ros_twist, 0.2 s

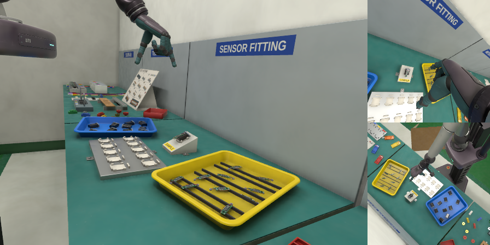R 470 102 1108, 0 0 -100, 100 0 0, 72, tips 15 -12 123, 15 105 124, 6 43 74, -10 40 69, -22 39 61. Base. Camera 503 -664 1096, 9 97 -23, 99 -7 7

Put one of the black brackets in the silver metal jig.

twist: {linear: {x: 0.000, y: 0.000, z: 0.000}, angular: {x: 0.00, y: 0.00, z: 0.00}}
gripper: {position: 0.072}
thumb: {thumb_x: 0.000, thumb_y: 0.000, thumb_z: 0.000}
index: {index_x: 0.000, index_y: 0.000, index_z: 0.000}
middle: {middle_x: 0.000, middle_y: 0.000, middle_z: 0.000}
ring: {ring_x: 0.000, ring_y: 0.000, ring_z: -0.005}
little: {little_x: 0.004, little_y: -0.002, little_z: -0.009}
cmd_vel: {linear: {x: 0.000, y: -0.007}, angular: {z: 0.21}}
